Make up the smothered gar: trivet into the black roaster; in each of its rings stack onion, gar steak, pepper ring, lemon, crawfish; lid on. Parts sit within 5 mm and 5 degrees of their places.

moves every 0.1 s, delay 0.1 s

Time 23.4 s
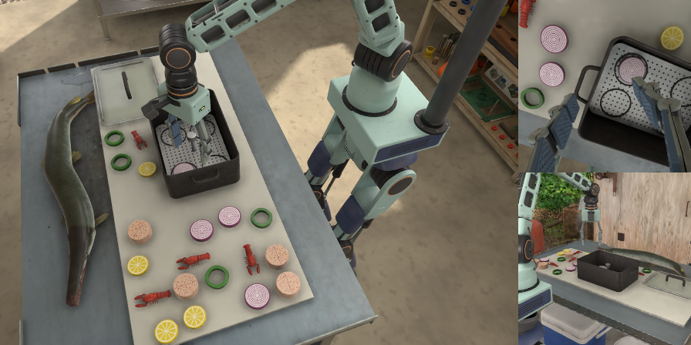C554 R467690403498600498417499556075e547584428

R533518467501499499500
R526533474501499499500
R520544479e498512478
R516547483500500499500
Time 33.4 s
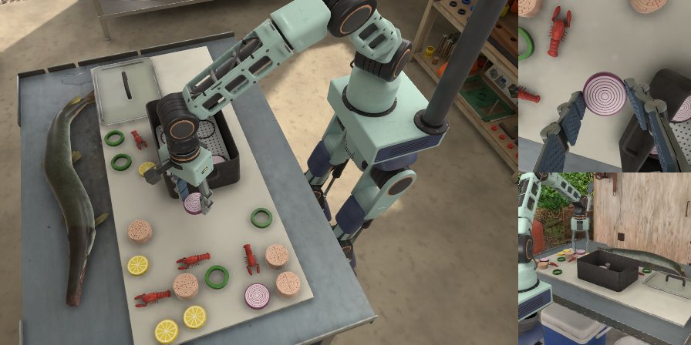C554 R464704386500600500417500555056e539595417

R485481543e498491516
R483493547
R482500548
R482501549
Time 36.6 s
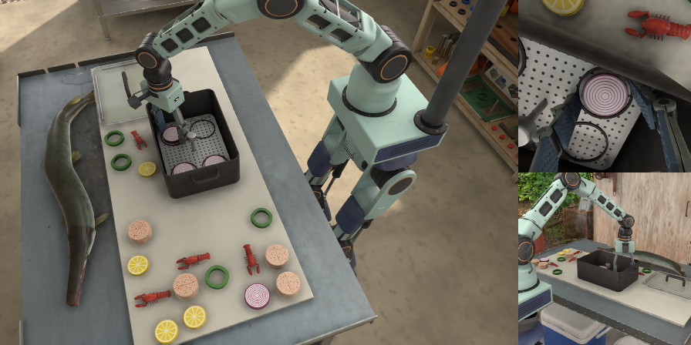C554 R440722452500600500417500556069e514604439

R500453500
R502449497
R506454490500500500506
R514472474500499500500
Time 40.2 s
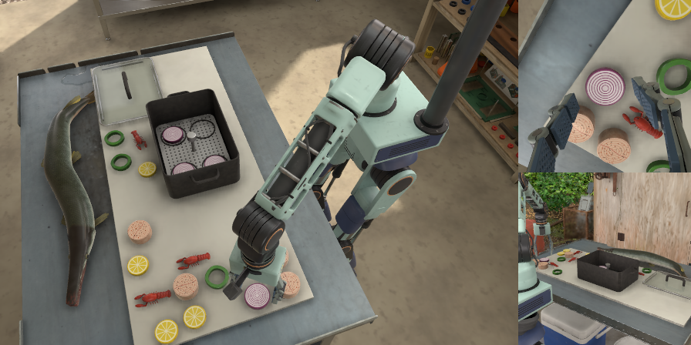C554 R503724333500600500405500532075e552611392

R500512500500500501479
R499506500
R500503500500500500500
hold
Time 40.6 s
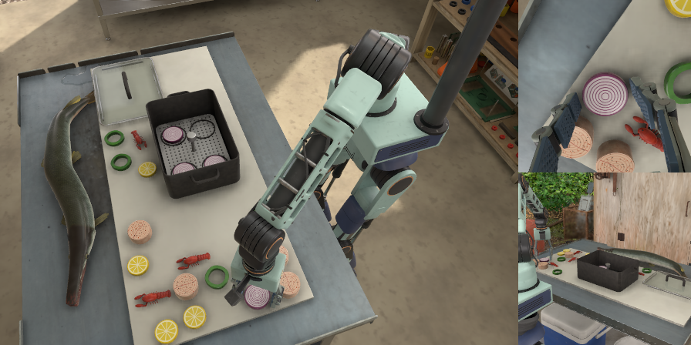C554 R503729333500600500405500532059e552613391

hold
hold
hold
R499490502
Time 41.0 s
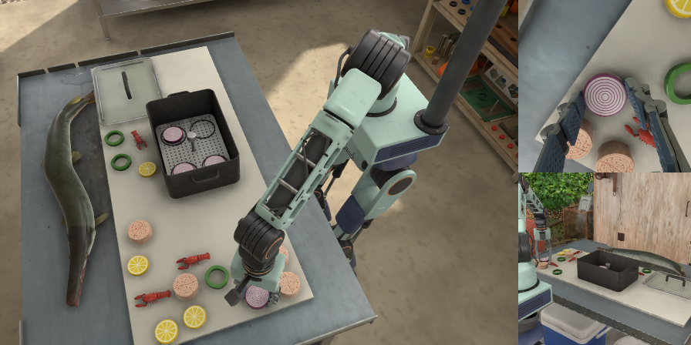C554 R503729333500600500405500532056e552613391

R498479506
R494470519
R489469533e503472522
R485473544500501500500e502471525
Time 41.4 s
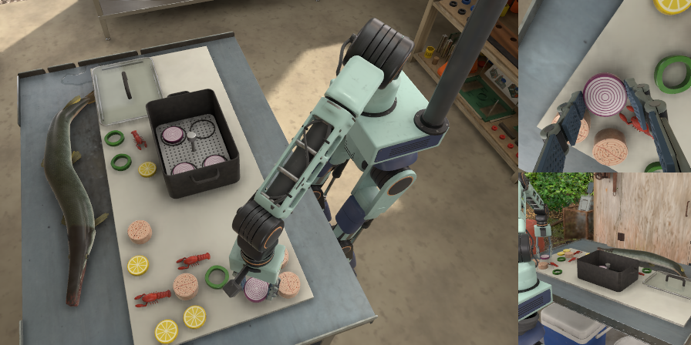C554 R502720338500600500405500532056e553604397

R485479548500502500500
R484483550501503499500
R483483551501503499500
R483483551501504500500
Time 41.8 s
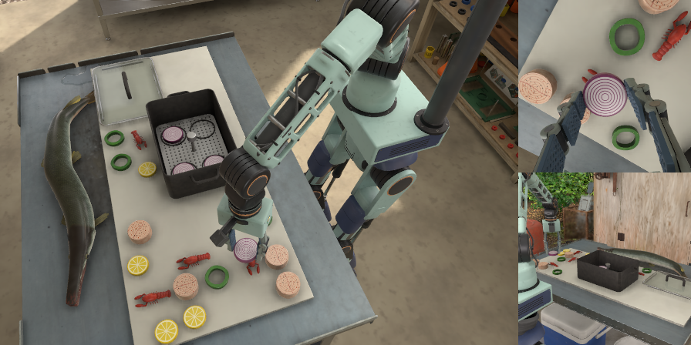C554 R495711359500600500406500535056e552593409

R484483550500504500500
R484483549500504500500
R483483550501504500500e501487522
R484484550501503499500
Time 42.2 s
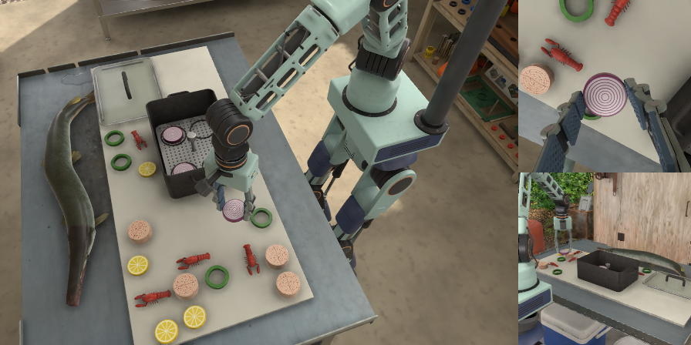C554 R487703381499600499409500541056e552585421

R484485550501503499500
R482488551501504500500
R483491552501504500500
R483496551501504500500
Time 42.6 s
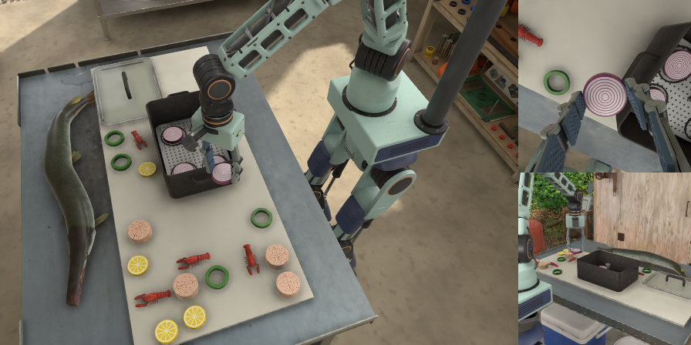C554 R480697403500600499411500545056e551581431

R483500552501504500500
R482502553500504500500
R482502553500504500500e489502510
R483503552501504500500
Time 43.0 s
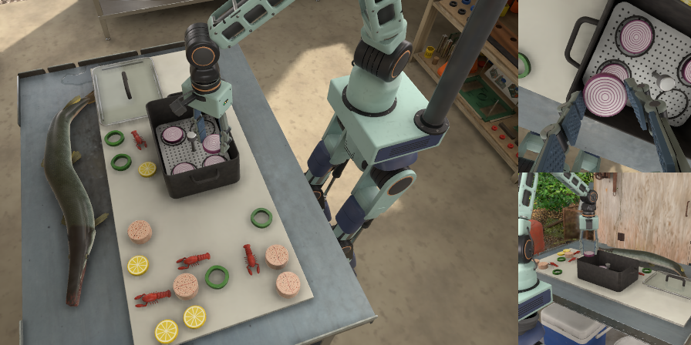C554 R473697426500600499414501551056e547581437

R483503552501504500500
R482503553
R483503551500502501500
R486503542
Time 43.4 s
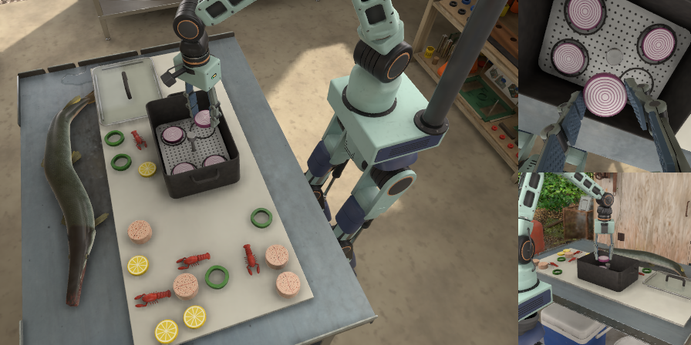C554 R465698449500600499416501554056e540583442

R490501530
R494500515
R498501505501500500500
hold
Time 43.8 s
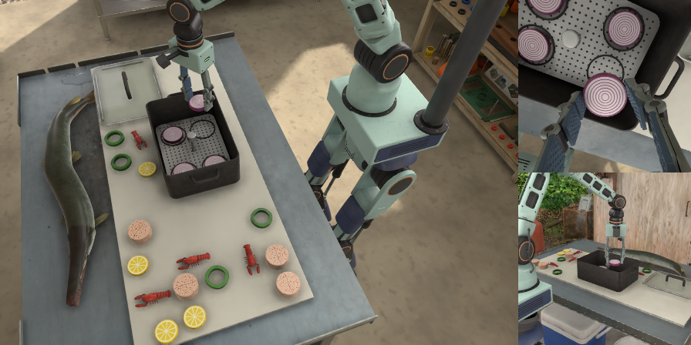C554 R461699460500600499417500555056e536584445

hold
R500510499
R500523499
R499535499
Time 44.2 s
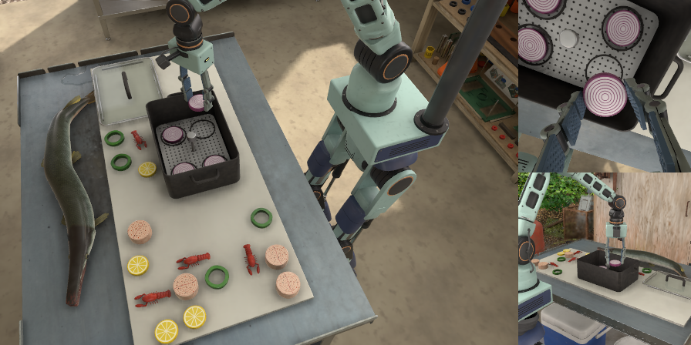C554 R461702460500600500417500555056e534586444

R499541499e479515492
R499541499
R500535500
R501525501
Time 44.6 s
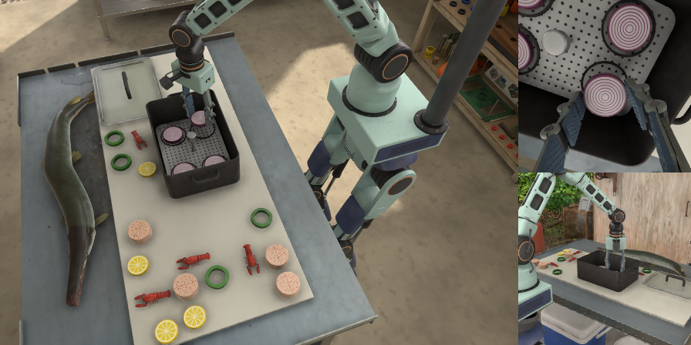C554 R461719459500600500417500555056e525592441

R501515500500500501513
R500507500
R500502500500500500500
R500501500
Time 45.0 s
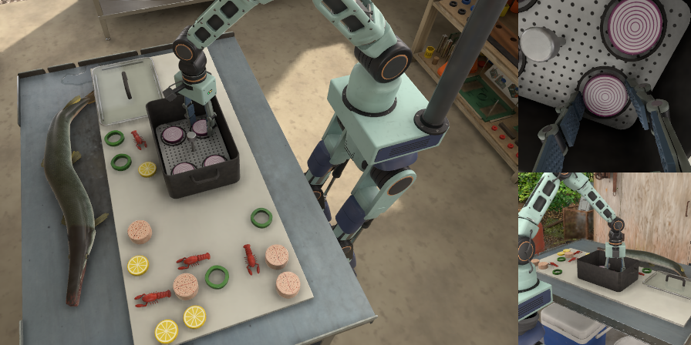C554 R461725460500600500417500555069e523594442

hold
hold
hold
hold
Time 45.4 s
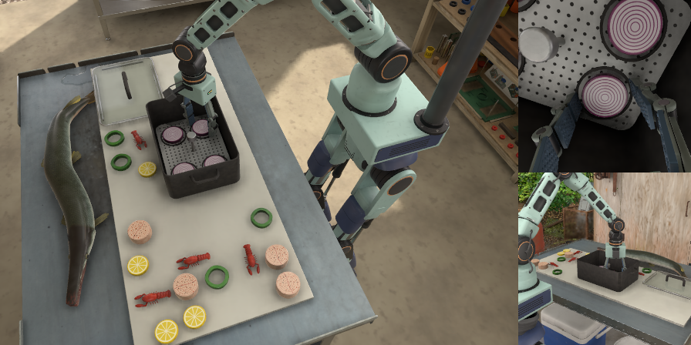C554 R461725460500600500417500555069e523594442

hold
R500490500
R500478499
R499465495
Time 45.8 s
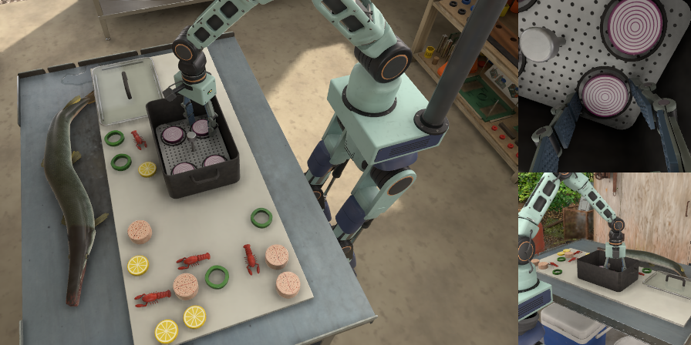C554 R461722459500600500417500555069e526592442

R496458490
R491461477
R487470464499500500500e510497487
R485479455
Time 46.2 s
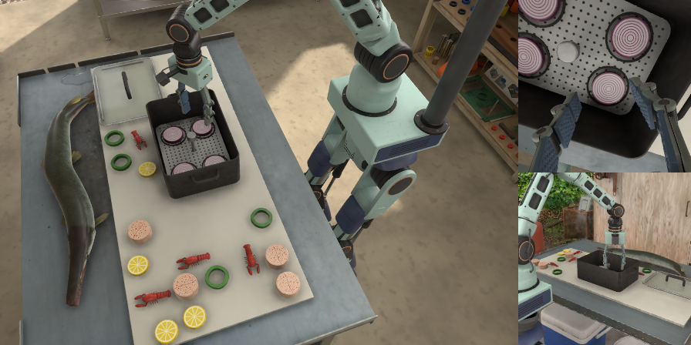C554 R459706452500600500417500555069e533588439

R484485452498500501500
R482488452
R482489452498500501500
R482492450497500502500
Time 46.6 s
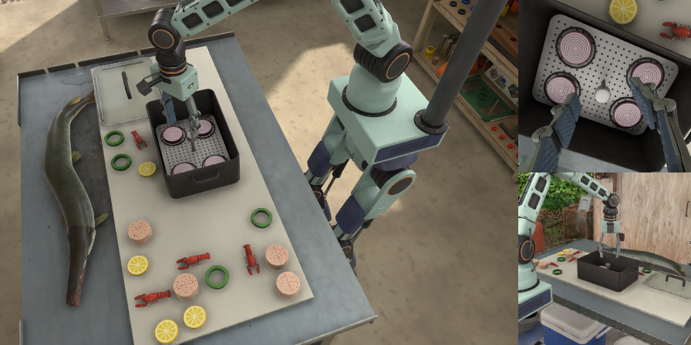C554 R451699432498600498417500555069e532591433

R483495451497500502500
R483498451497500502500
R482501450497500502500e490518480
R482508451497500502500
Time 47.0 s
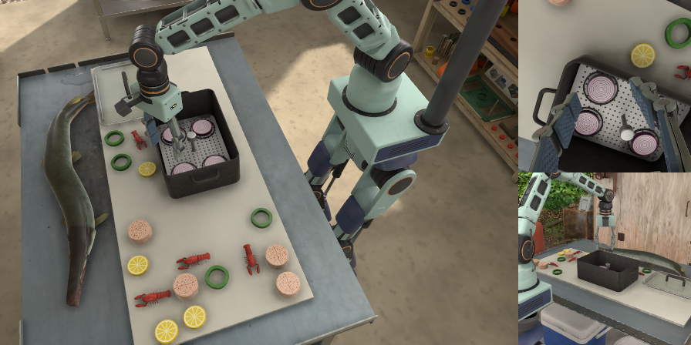C554 R444697410496600494417500555069e528597425

R483516454498500502500
R484522455498500502500
R484526456497500502500
R484527457
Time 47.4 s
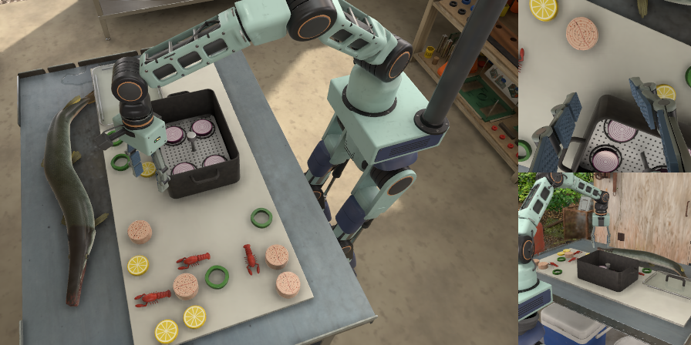C554 R437704390494599491417500555069e521609417

R485525460
R487520467499500501500
R491515476
R495508488
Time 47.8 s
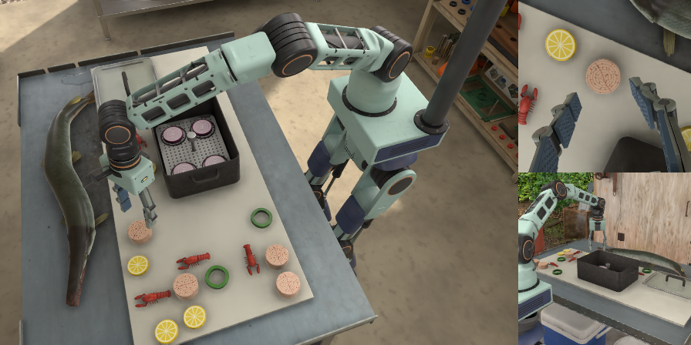C554 R431714374494599490417500555069e515624411

R498503496499500501500
hold
hold
R499508502
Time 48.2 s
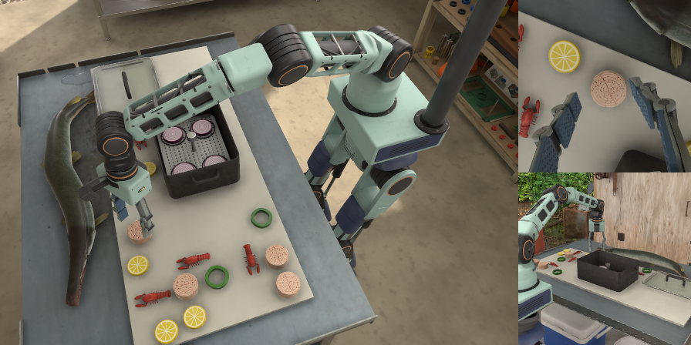C554 R430716372493599490417500555069e515624411

R498517504
R498523504
R498523502
R500519500
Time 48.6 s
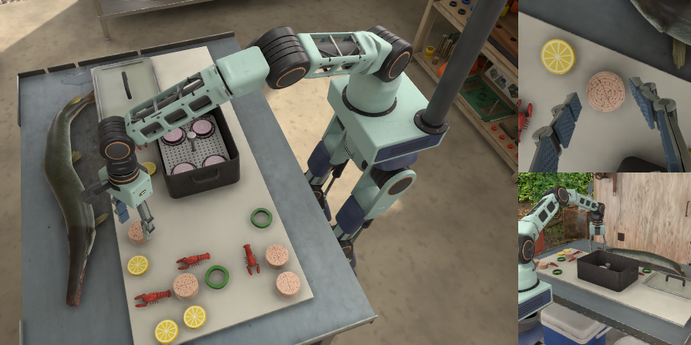C554 R430723373493599489417500555069e513628411

R500512499499500501482
R500506500
R500503500500500500500
hold
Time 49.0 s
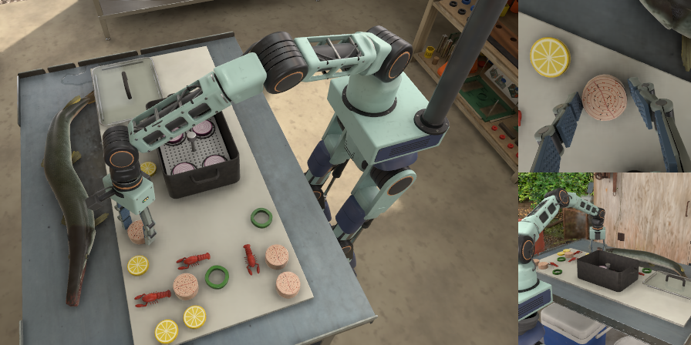C554 R429728373492599489417500555055e512629411

hold
hold
hold
hold
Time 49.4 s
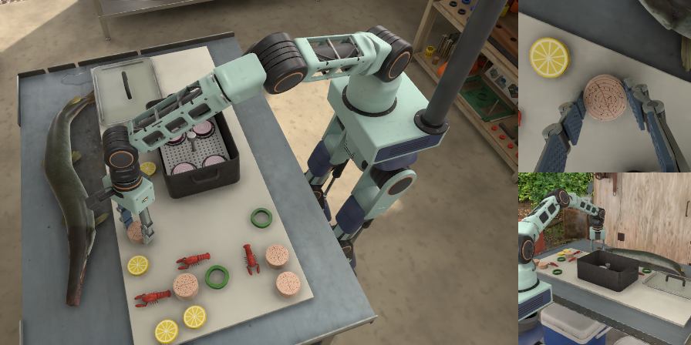C554 R429728373493599489417500555052e512629411

R501491501
R502480504
R506466511e512475503
R510458520
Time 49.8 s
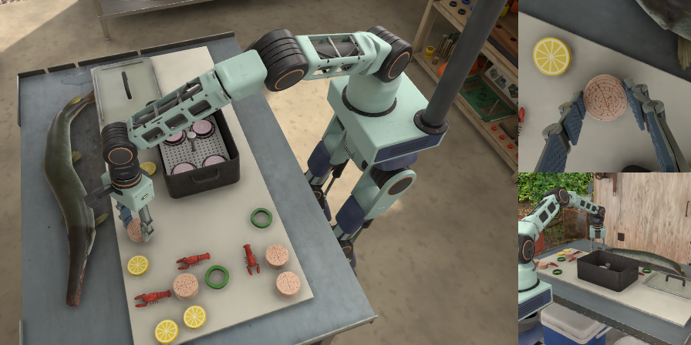C554 R430722374493599489417500555052e515623412

R514456527
R516459532
R517462534
R518464535
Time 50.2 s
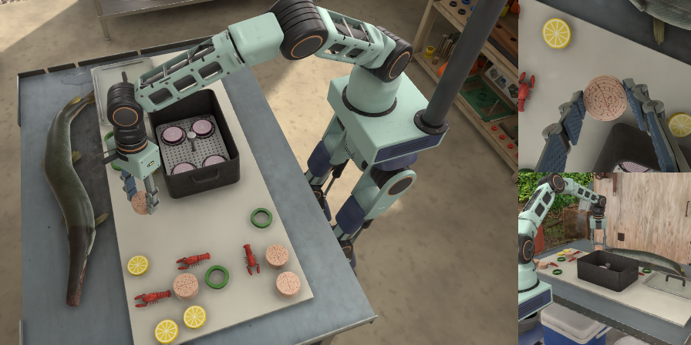C554 R436704386492599489417500555052e524605419

R520475540
R522487544
R523496547
R523501546
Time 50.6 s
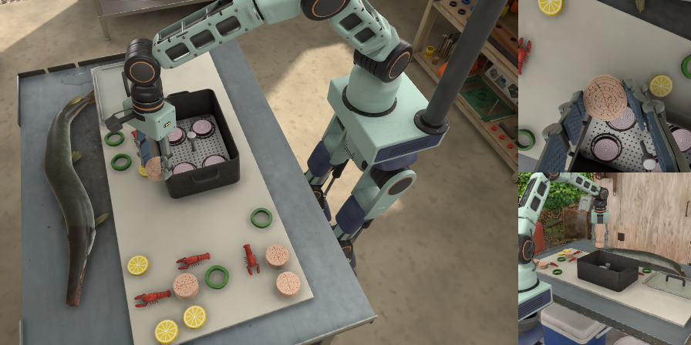C554 R445695404492599489417500555052e533592428

R519505537e512486513
R513507526
R507506513
hold
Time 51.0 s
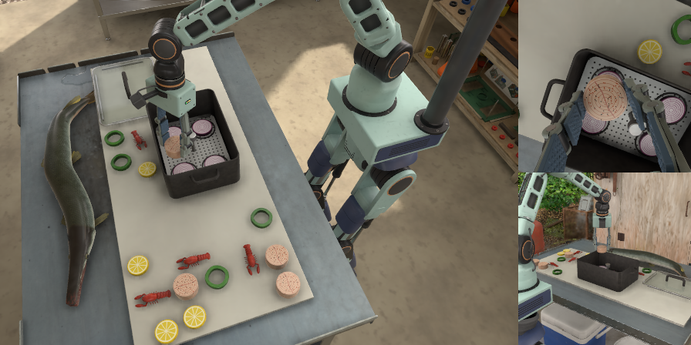C554 R452697418492599489417500555052e536588433

hold
hold
hold
hold
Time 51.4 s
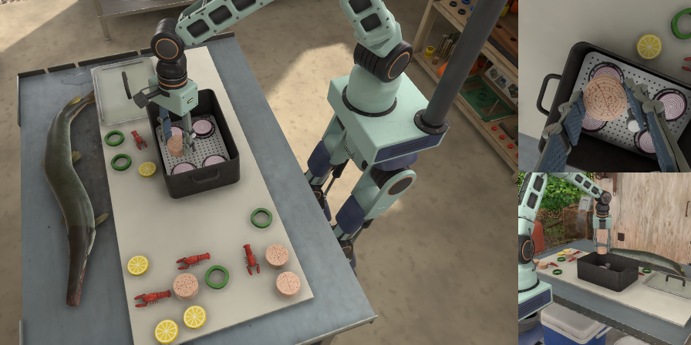C554 R452697419492599489417500555052e536588433

R500509500
R500521500
R500532499
R500538499
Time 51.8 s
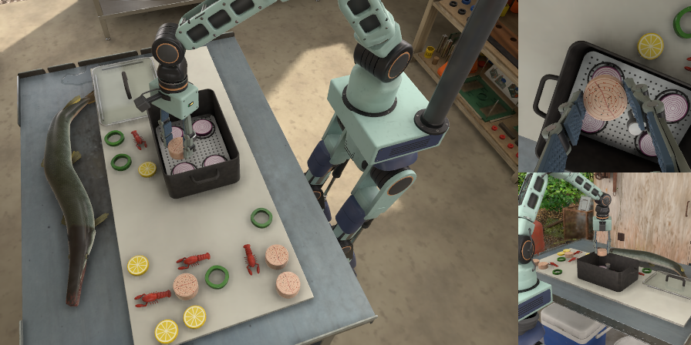C554 R452703419493599489417500555052e533590432

R500537499
R500530500
R500521500
R501513500500500500513
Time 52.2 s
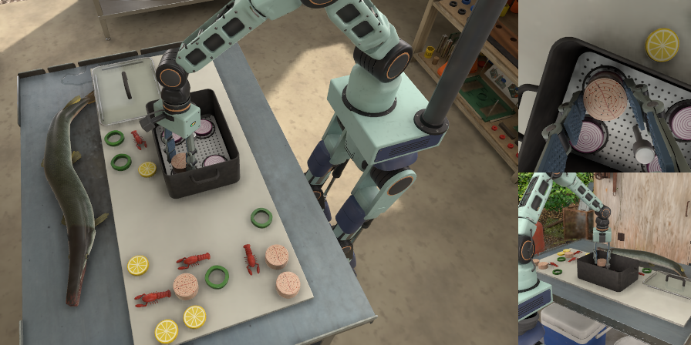C554 R452718418493599489417500555052e527595430

R500507500
hold
R500501500
hold
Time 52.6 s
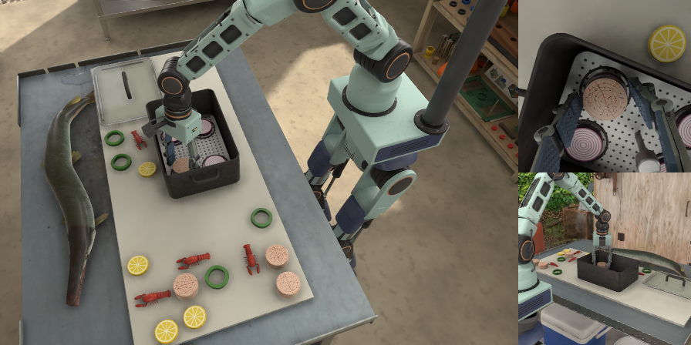C554 R452721418493599489417500555066e526596430

hold
hold
R500490500
R500479500e510492500
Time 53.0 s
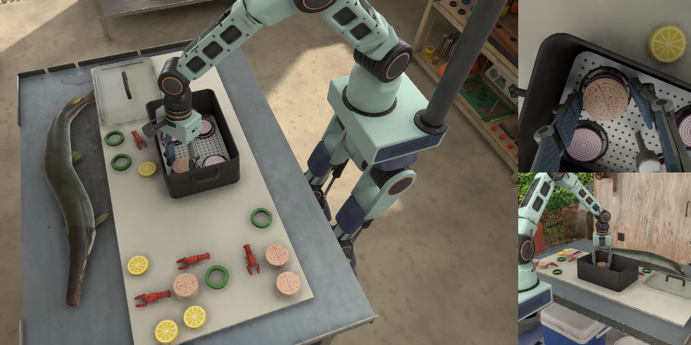C554 R452721418493599489417500555066e527595430

R500464500e516487502
R502456499e520484505
R508456493
R516464485500500500505
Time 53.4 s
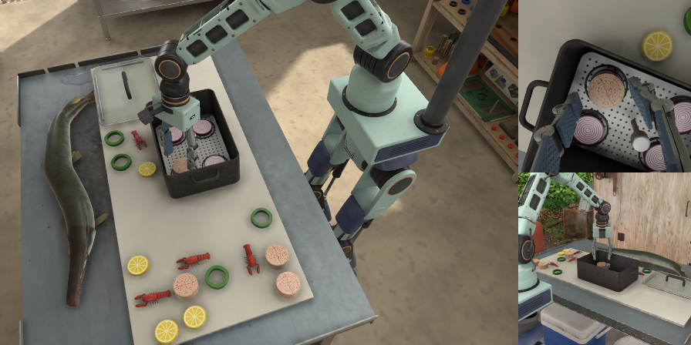C554 R453704418492599489417500556066e536589431

R526480474501500499500
R533494467
R537502463502500498500
R537503463502500498500
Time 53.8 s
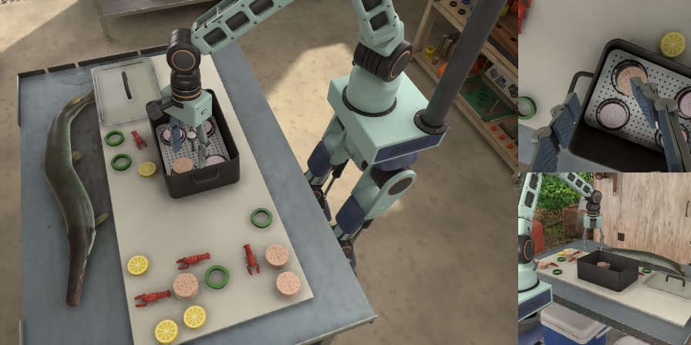C554 R465697406493599490417500556071e546584430

R537506463502500498500
R537510464502500498500e517500485
R536513465503499498500
R535515465502499498500
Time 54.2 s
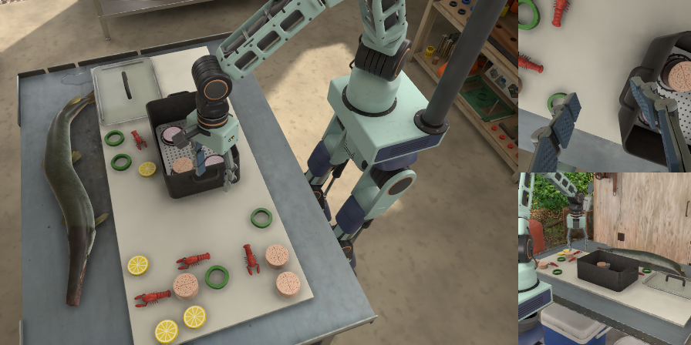C554 R481700390495600494417500556071e554584424

R535517465502500498500
R536517466502500498500
R536517465502500498500
R535517465502500498500
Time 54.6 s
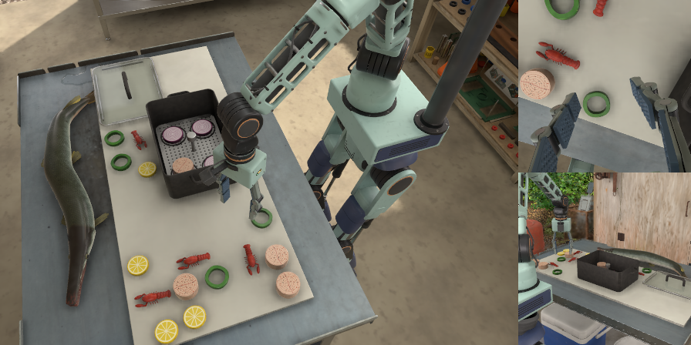C554 R496707375498600498417500555071e558587416

R534516465
R534515467501500499500e514510480
R528513473e513510483
R520509480e508507489
